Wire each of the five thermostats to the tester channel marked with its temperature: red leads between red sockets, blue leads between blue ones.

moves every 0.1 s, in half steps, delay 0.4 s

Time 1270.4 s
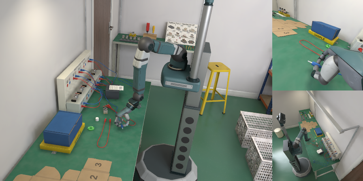C528 R496748585506590456401500486001t519534606i519556608m506545563e525615618

Re512500509
R500500500t499506497e510502508
hold
hold
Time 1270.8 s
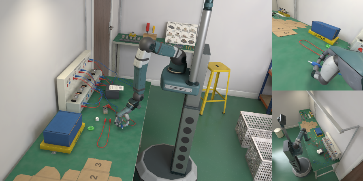C528 R496748585506590456401500486001t519534606i519556608m506545563e527615620

hold
hold
R500502500
hold
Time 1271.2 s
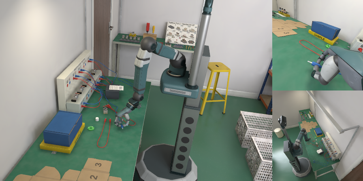C528 R496748585506590456401500486001t519534606i519556608m506545563e529615621

Re495502496
Re491500494
R500502500e488500491
Re488502489
